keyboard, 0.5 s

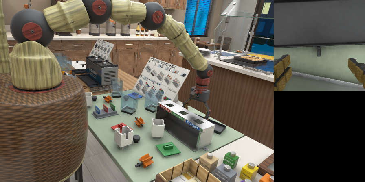R 368 523 994, 0 100 0, 75 0 -66, 111. Base. Camera 1337, 3 36 93, 100 -8 0

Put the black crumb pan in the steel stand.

> d4 f23 w5 x54
